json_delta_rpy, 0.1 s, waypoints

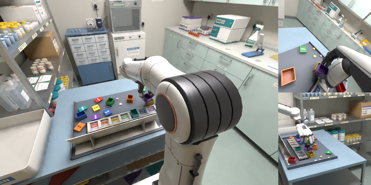R 573 -133 102, 2 0 -100, 27 -96 0, 38, tips 22 37 176, 34 96 177, 9 97 177, -14 61 79, -31 59 72. Base. Camera 21 127 632, 72 -27 -64, -34 -94 0

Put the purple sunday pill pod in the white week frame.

{"arm": {"position": {"x": -42.9, "y": -8.5, "z": -1.3}, "rotation": {"roll": -0.1, "pitch": 0.6, "yaw": -11.6}, "grip": 0.17, "thumb": {"thumb_x": 0.7, "thumb_y": 9.6, "thumb_z": -2.2}, "index": {"index_x": -1.1, "index_y": -4.9, "index_z": -1.3}, "middle": {"middle_x": -0.2, "middle_y": -4.5, "middle_z": -1.4}, "ring": {"ring_x": -0.2, "ring_y": 0.4, "ring_z": -0.2}, "little": {"little_x": 0.5, "little_y": 0.0, "little_z": 0.0}}, "base": {"forward": 0.2, "left": -0.2, "turn_left": 0.0}}
